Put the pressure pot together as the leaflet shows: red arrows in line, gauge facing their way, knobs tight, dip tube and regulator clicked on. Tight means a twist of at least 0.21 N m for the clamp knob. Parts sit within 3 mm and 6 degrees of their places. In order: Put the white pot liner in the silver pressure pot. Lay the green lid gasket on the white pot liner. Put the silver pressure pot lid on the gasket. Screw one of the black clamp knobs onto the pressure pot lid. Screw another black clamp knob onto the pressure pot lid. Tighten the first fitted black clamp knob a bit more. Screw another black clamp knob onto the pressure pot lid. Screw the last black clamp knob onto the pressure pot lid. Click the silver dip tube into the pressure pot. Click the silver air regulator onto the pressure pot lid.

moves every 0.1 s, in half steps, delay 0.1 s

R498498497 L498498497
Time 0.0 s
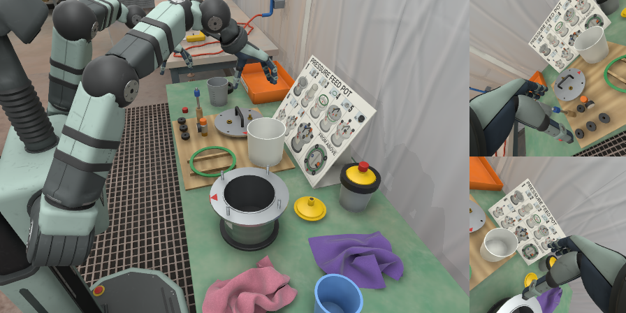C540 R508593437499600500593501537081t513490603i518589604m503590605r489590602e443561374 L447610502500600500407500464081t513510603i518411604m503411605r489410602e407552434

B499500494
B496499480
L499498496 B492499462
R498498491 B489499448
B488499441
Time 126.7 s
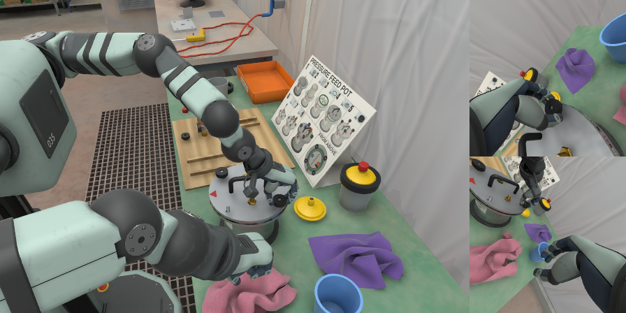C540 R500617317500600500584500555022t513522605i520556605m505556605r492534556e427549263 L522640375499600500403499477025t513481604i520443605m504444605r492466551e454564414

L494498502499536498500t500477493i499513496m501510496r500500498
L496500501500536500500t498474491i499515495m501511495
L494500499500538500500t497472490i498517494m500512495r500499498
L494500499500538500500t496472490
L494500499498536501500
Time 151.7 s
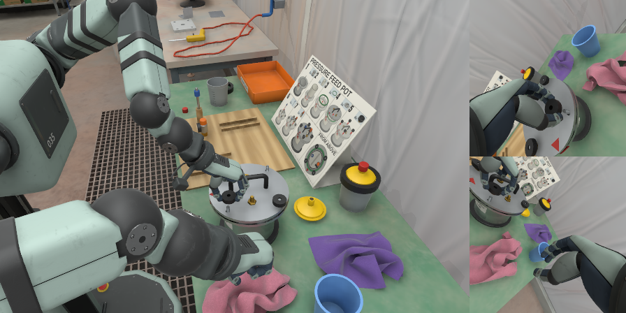C540 R501617317500600500584500555022t513522605i520556605m505556605r492534556e427548263 L491632372499600500401500487026t513481604i520443605m506441605r492465547e447539415

hold
hold
hold
hold
hold
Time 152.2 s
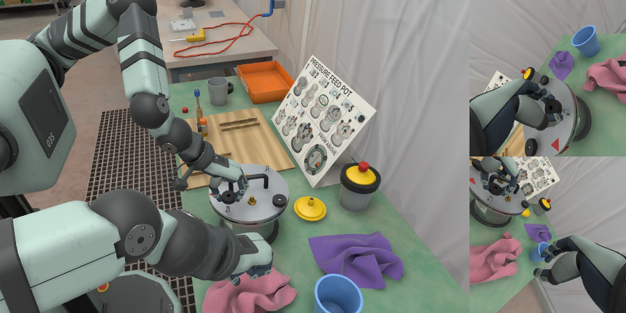C540 R500617317500600500584500555022t513522605i520556605m505556605r492534556e427548263 L491632372500600500401500487026t513481604i520443605m506441605r492465547e448539415

hold
hold
hold
L496498505
hold
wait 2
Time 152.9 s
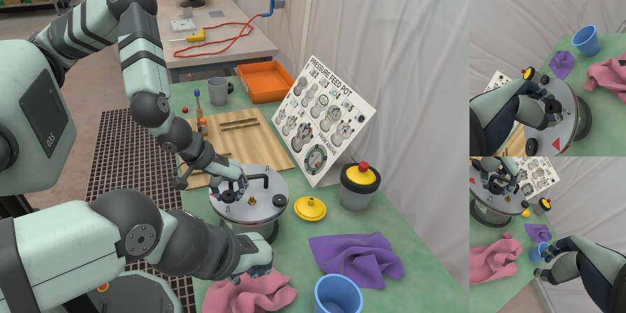C540 R500617317500600500584500555022t513522605i520556605m505556605r492534556e427548263 L491632373500600500401500487026t513481604i520443605m506441605r492465547e448539416

L497500500
L495502496
L494506495e505514496
L494506495e508518497
L493508498e507518500
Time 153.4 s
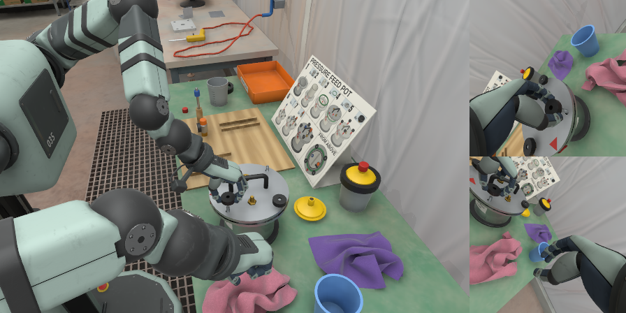C540 R500617317500600500584500555022t513522605i520556605m505556605r492534556e427549263 L491633371500600500401500487026t513481604i520443605m506441605r492465547e448540415

L496508501e508518501
L497510502e507516500
L497510502e505512496
L497510502t499489498r500499499e504512495
L497510502
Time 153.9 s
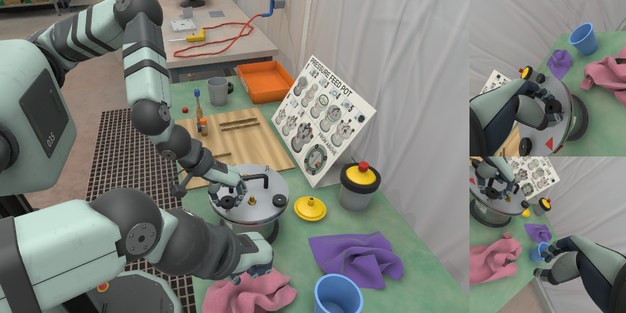C540 R500616317500600500584500555022t513522605i520556605m505556605r492534556e427548263 L490636371500600500401500487026t513481604i520443605m506441605r492465547e450544415

L497510502
L497510502
L497510502
L497506502
hold
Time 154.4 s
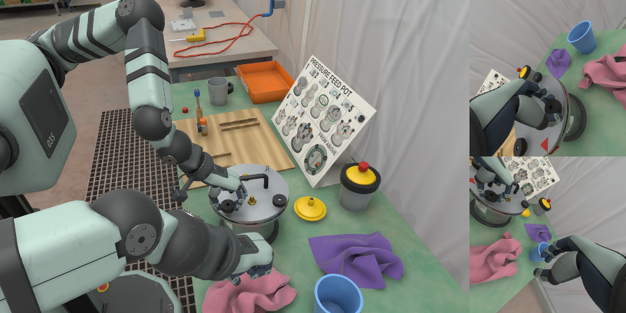C540 R500617317500600500584500555022t513522605i520556605m505556605r492534556e427548263 L490639371500600500401500487026t512481604i520443605m506441605r492464546e450546415

hold
L496502508t500491498m500505499
L495502514t500496499i500502499m500502499
L493502528500498500500t499500500i500499500m500499500
L490502540500496500500t499501500
L477500540t499501500i499501500m500498500
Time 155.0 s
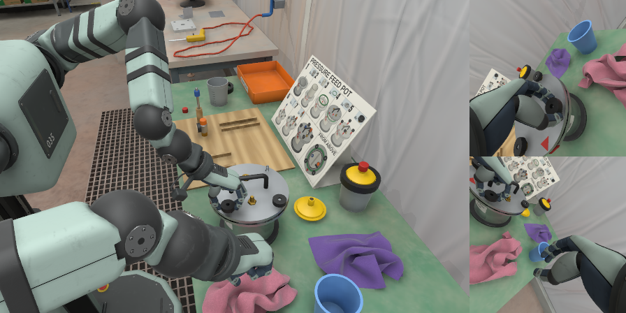C540 R500617317500600500584500555022t513522605i520556605m505556605r492534556e427548263 L490639373500600500401500487028t514481604i521440606m506441605r492464546e450545416

L469498521t500502500m500498500
L479498486t500504500i500495500m500496500r500501504
L498498451t500504500i500494500m500496500
L506498432r500501504e502536456
L508500428t500502500r500501505e503540460
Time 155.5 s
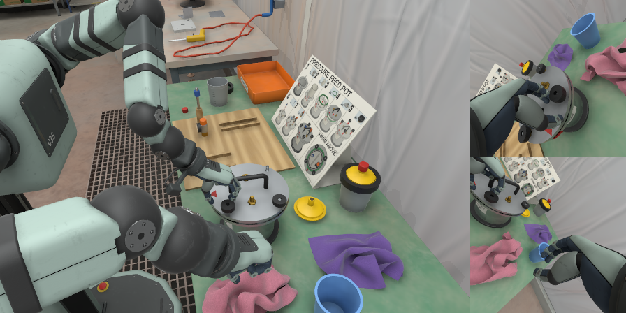C540 R500616318500600500584500555022t513522605i520556605m505556605r492534556e427549263 L487639375500600501401500485036t512484604i518434606m506437605r492465549e450545416

L525502463i501505499m500503500e504526482
L542498509m500506500r500501504e507512510
L527496562500500500500i500501500m500502500e512496549
L495500589e512486572
L464500572
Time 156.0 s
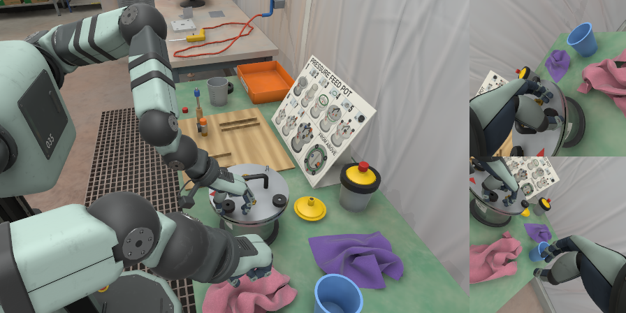C540 R500617316500600500584500555022t513522605i520556605m505556605r492534556e427549263 L493639369499600500401499486040t516488605i520435605m505436605r492466555e452549416

L448498524t496494500m500499500
L462498473t499498500
L490500444
L505500434
L506500432
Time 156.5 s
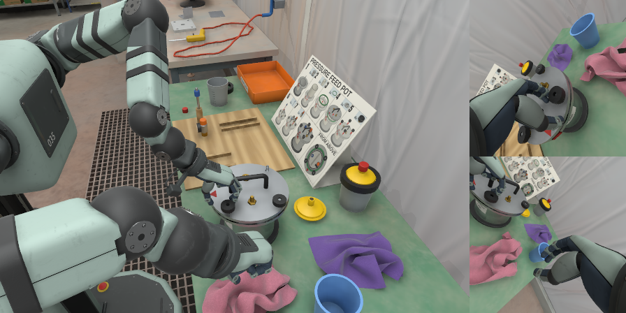C540 R500616317500600500584500555022t513522605i520556605m505556605r492534556e427549263 L487639375500600501401500485040t512486605i519432606m506435605r492466555e451547417

L523500465i501506500
L540498510i500502500m500506499
L529498561i500500499m500502500
L498500590i500499500
L464498572e507486555
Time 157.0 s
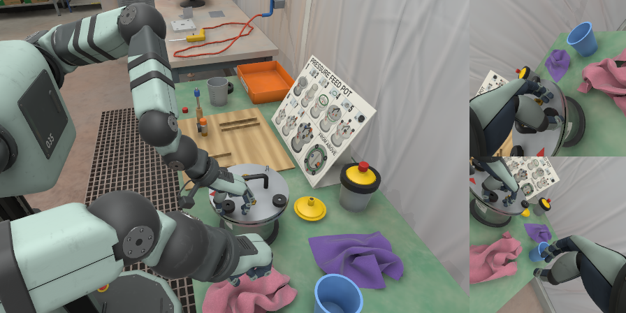C540 R500616317500600500584500555022t513522605i520556605m505556605r492534556e427548263 L493639370499600500401499486039t516488605i520436605m505436605r492466555e451549415

L448498527t495493500
L461500475t499498500
L489500446
L505498434
L508500431
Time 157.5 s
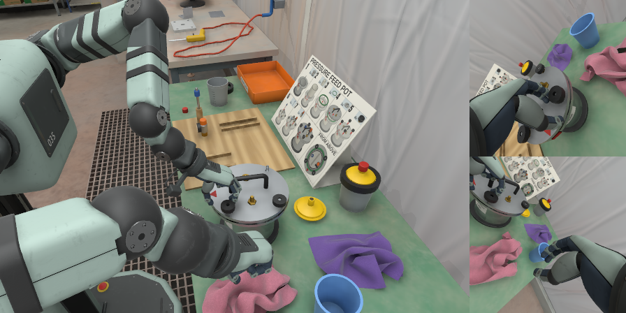C540 R500616317500600500584500555022t513522605i520556605m505556605r492534556e427549263 L487639375500600501401500485039t512485605i519432606m505436605r492466555e451547417

L525500463i500506499
L542500509i500502500
L526498561
L495498589
L463498571
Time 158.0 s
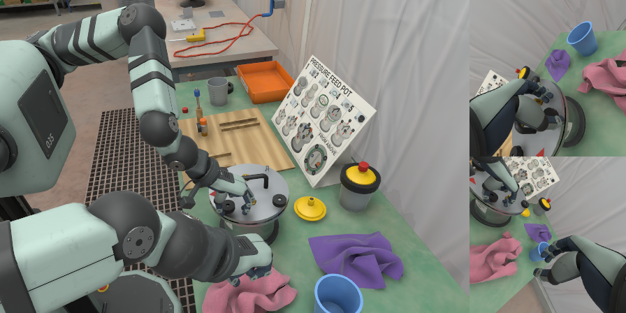C540 R500617317500600500584500555022t513522605i520556605m505556605r492534556e427548263 L493640370499600500401499486040t516488605i520436605m505436605r492466555e451549415

L448498527t495494499e501494514
L463498475t499498500
L492500446
L505500434
L506500432
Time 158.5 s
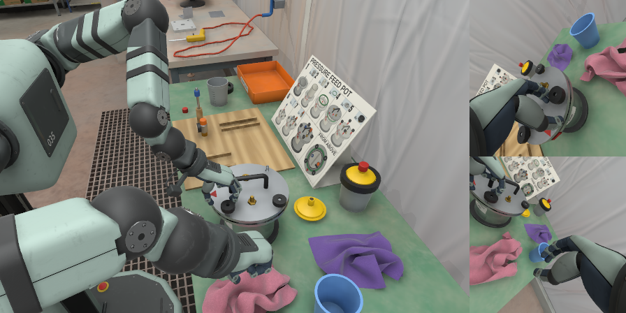C540 R500616318500600500584500555022t513522605i520556605m505556605r492534556e427549263 L487639375500600501401500485039t512486605i519432606m505436605r492466555e451547417

L523500465
L540500510e511520517
L527498562e521514564
L497500588e517498582
L464498572e507488555
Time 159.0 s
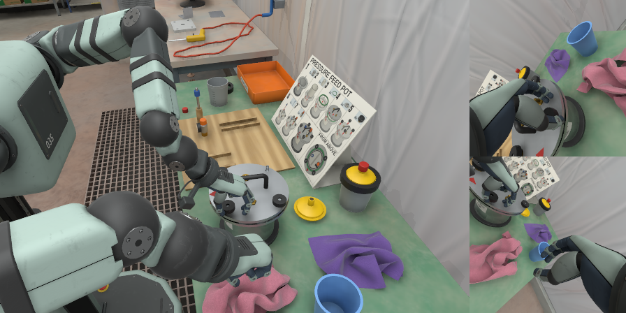C540 R500616317500600500584500555022t513522605i520556605m505556605r492534556e427548263 L493640370499600500401499486040t516488605i520436606m505436605r492466555e452551417

L448498524t496494499
L462498476t499498500
L489500446
L505500434t500501500
L508500434
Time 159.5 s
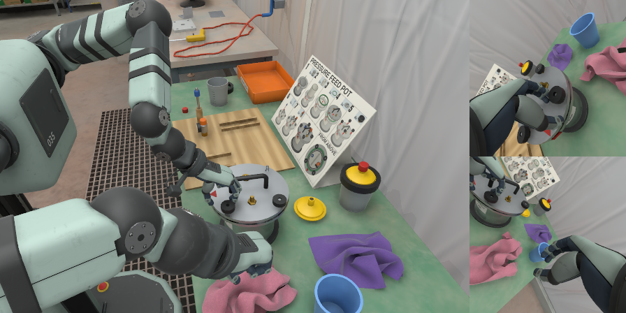C540 R500616317500600500584500555022t513522605i520556605m505556605r492534556e427549263 L486639376500600501401500485038t512485605i519435606m505436605r492466555e452550419

L523500465i500506499
L539500508i500501500
L528498559
L497498588i500499500e513488576
L464498572
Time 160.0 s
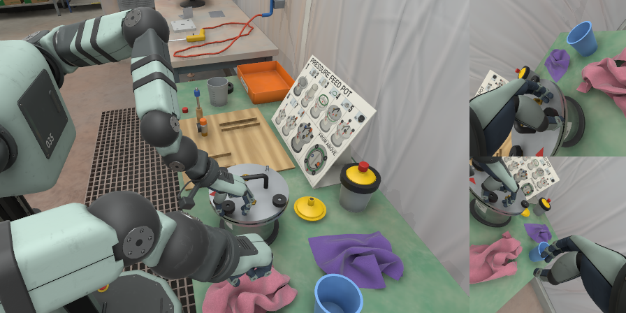C540 R500617317500600500584500555022t513522605i520556605m505556605r492534556e427548263 L493640370499600500401499486040t516488605i520436605m505436605r492466555e452551416

L448498524t496494500
L462500476t499498500
L489500446t500499500
L506500435
L509500433
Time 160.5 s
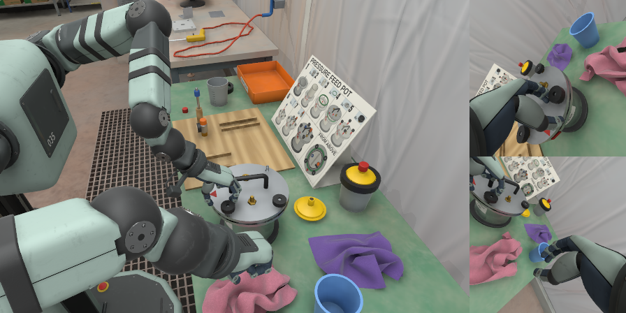C540 R500616317500600500584500555022t513522605i520556605m505556605r492534556e427549263 L487640375500600501401500485040t512486605i519431605m505436605r492466555e452550419

L523500465i501506500
L539498508i500502500
L528498559
L497498588i500499500e513488576
L464498572
